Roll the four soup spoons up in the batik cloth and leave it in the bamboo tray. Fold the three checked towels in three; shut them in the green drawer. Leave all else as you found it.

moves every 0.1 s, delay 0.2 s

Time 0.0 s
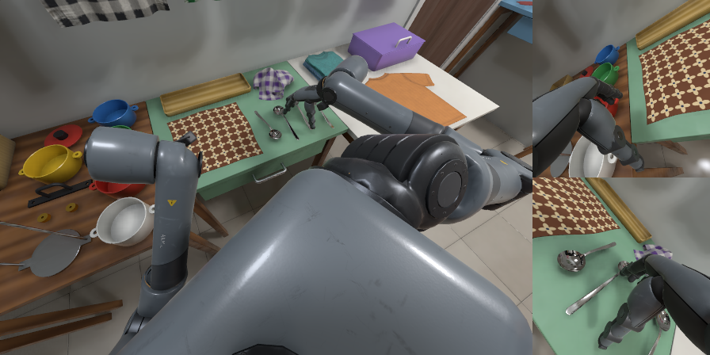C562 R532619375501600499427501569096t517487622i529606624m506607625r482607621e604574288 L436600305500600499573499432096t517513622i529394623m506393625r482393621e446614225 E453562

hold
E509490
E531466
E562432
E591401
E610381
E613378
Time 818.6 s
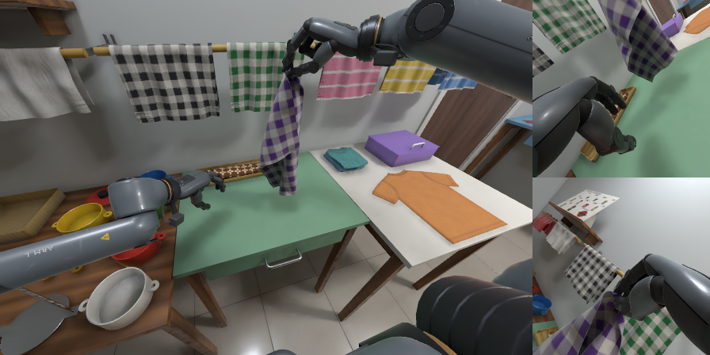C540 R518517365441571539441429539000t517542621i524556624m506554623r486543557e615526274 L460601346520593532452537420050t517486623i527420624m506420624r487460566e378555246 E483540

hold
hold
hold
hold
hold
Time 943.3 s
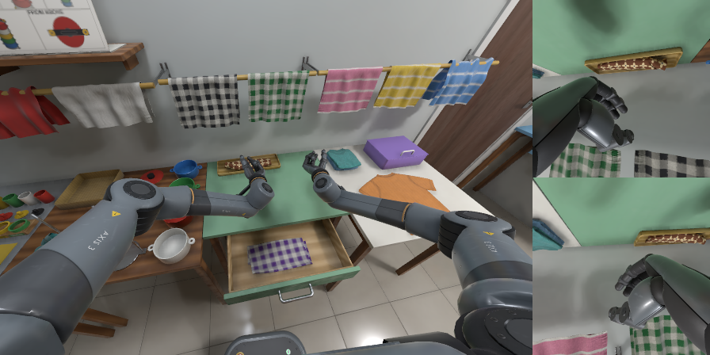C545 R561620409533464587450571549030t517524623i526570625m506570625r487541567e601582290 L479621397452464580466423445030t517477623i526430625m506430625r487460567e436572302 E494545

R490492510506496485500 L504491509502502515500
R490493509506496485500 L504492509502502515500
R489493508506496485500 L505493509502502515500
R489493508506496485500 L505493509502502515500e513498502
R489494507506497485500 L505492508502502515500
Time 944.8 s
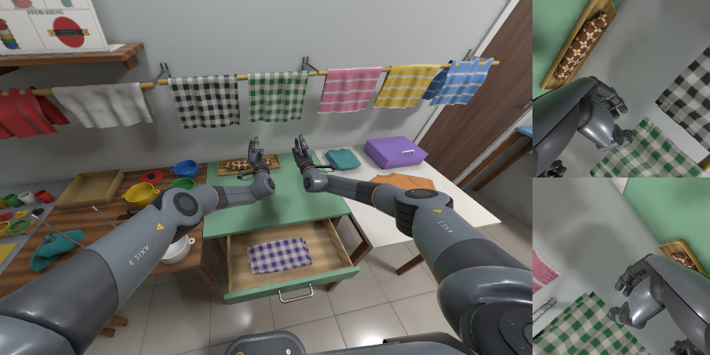C545 R541609421471433568505570571030t517524623i526570625m506570625r487541567e583581303 L488609411504434575530429436030t517477623i526430625m506430625r487460567e454578300 E494545

L501498501500500503500
R500499500500500499500
hold
hold
hold
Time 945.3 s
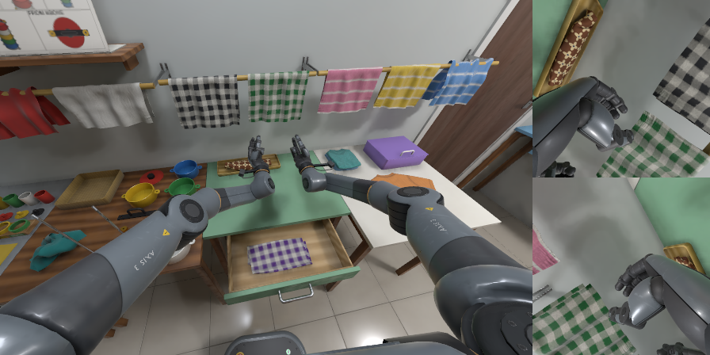C545 R538609422463434565510567574030t517524623i526570625m506570625r487541567e580581305 L490608412511434574537433435030t517477623i526430625m506430625r487460567e457581298 E494545

hold
hold
L499500500
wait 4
Re501500501 Le499500502
R500499500e503501501 Le497500503
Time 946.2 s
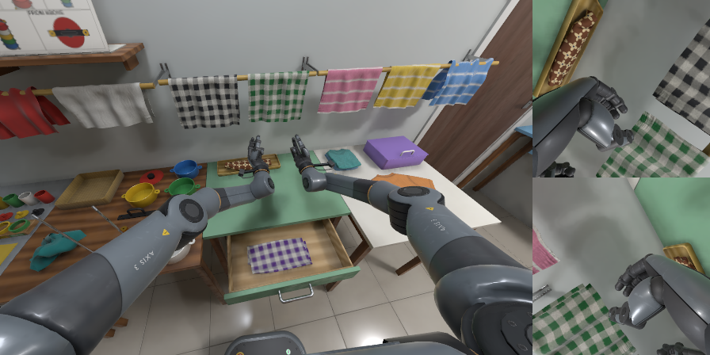C545 R538609422463434565510567574030t517524623i526570625m506570625r487541567e581580305 L490608413511434574537433435030t517477623i526430625m506430625r487460567e456581298 E494545

Re505503500 Le494500505
Re507505500 Le493499506
Re507506500 Le492500507
R500498500e508506500 Le491501506
Re509508500 Le491501506
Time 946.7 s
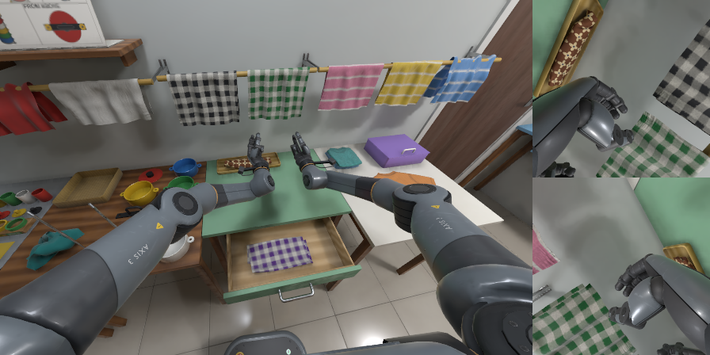C545 R538605422463434565510567574030t517524623i526570625m506570625r487541567e582578305 L490605413511434574537433435030t517477623i526430625m506430625r487460567e454577300 E494545

Re509509499 Le491502506
Re509510499 Le491503505
R500499500e509510499 Le491504505
R500499500501499499500e509511499 Le491505504
R500498500e508511499 L499499499e492506504
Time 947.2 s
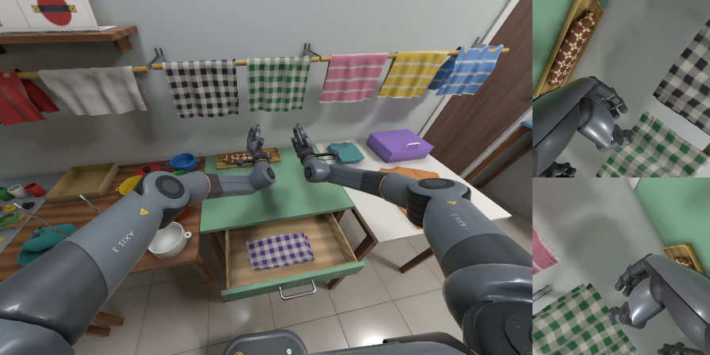C545 R538596422463434566510567573030t517524623i526570625m506570625r487541567e587573304 L490595413511434574537433435030t517477623i526430625m506430625r487460567e449568303 E494545

Re507510499 Le493505503
Re506510499 Le494505503
Re506511499 Le495507502
Re506510499 Le495507502
Re505511499 L500500500e495507502
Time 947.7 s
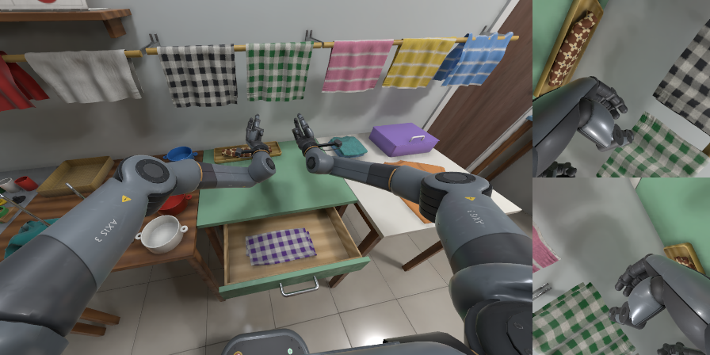C545 R538585422463434565511566574030t517524623i526570625m506570625r487541567e591568304 L490584413511434574537433435030t517477623i526430625m506430625r487460567e445560305 E494545

Re505511499 Le496507501
R500500500e504509499 Le496507501
Re504509499 L500500499e497506501
Re504509499 Le497506501
Re504509499 Le497507500
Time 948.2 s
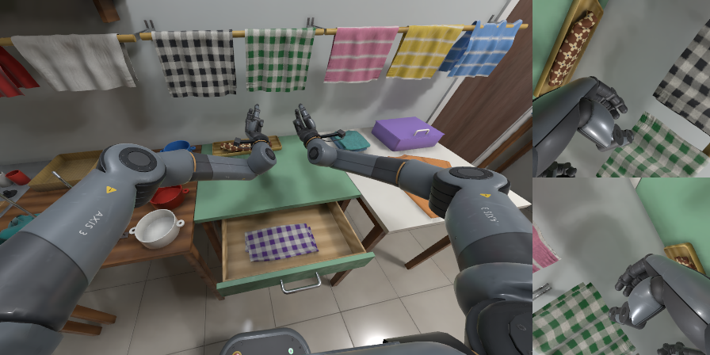C545 R538576422463434565510566574030t517524623i526570625m506570625r487541567e594564303 L490575413511434574537433435030t517477623i526430625m506430625r487460567e442555306 E494545

Re503507499 L500500500e498505501
R500500500e502505500 Le499504500
hold
hold
hold
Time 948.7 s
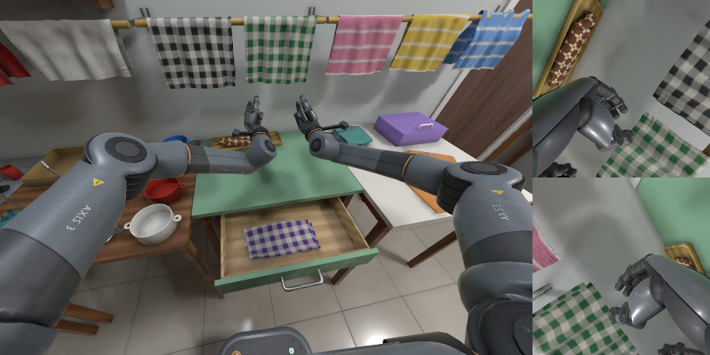C545 R538569422463434565511566574030t517524623i526570625m506570625r487541567e596561302 L489568413511434574537433435030t517477623i526430625m506430625r487460567e440550306 E494545

hold
hold
B506500501
B516500501
B521500499
L499504504 B516500497
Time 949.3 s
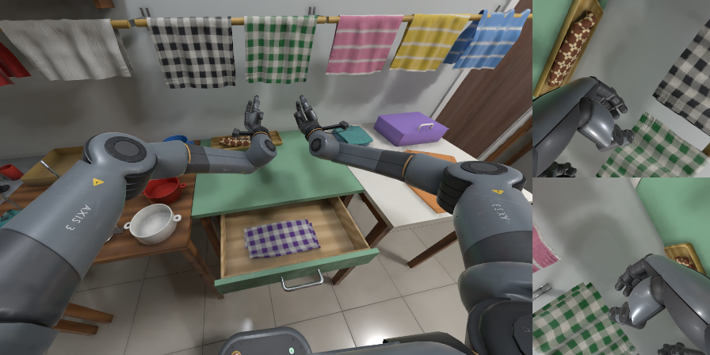C545 R538568422463433565510566574030t517524623i526570625m506570625r487541567e595562303 L490568413511434574537434435030t517477623i526430625m506430625r487460567e440550307 E494545

hold
hold
hold
hold
L499502503500499500500
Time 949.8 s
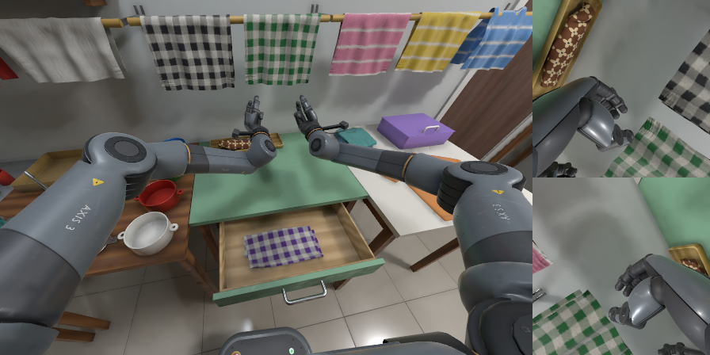C545 R538569421463434565510567574030t517524623i526570625m506570625r487541567e596561301 L490569412511434574537433435030t517477623i526430625m506430625r487460567e440550304 E494545

hold
hold
L500498497
hold
hold
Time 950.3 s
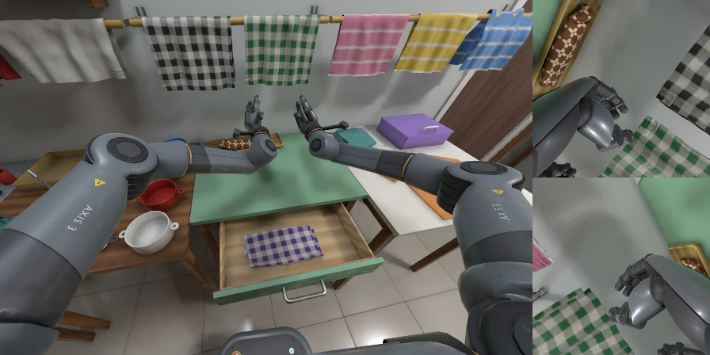C545 R538569422463434565510567574030t517524623i526570625m506570625r487541567e595561302 L490568413510434574537434435030t517477623i526430625m506430625r487460567e440551305 E494545

R501500504 L500500504
R503498507 L500499506
R504496510 L499497508
R504495512 L497496510
R504494514 L497495512
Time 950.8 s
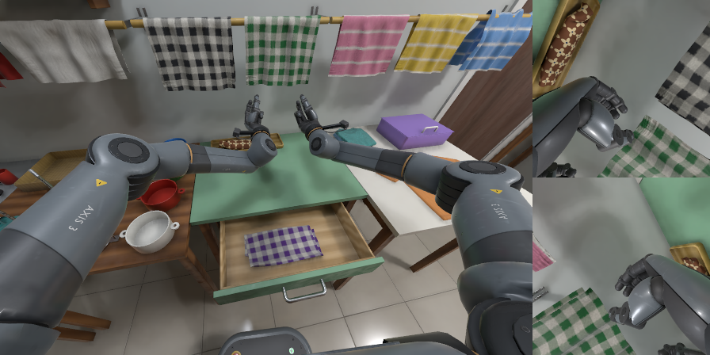C545 R539568423463434565510566574030t517524623i526570625m506570625r487541567e595561303 L490568414510433574537434435030t517477623i526430625m506430625r487460567e441551306 E494545

R503493514 L498494512
R503492513 L498493512
R502490513 L498492512
R499490512 L498491512
R498490512 L498489511
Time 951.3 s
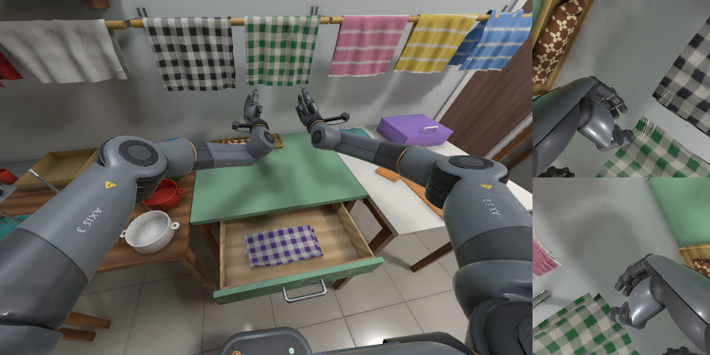C545 R541565430463433565510566574030t517524623i526570625m506570625r487541567e591560306 L488565420510433574537434435030t517477623i526430625m506430625r487460567e444552306 E494545

R498489510 L498488509
R499487507 L499487506
R500486503 L499486503
R500487500 L500486501
R500490499 L500490500
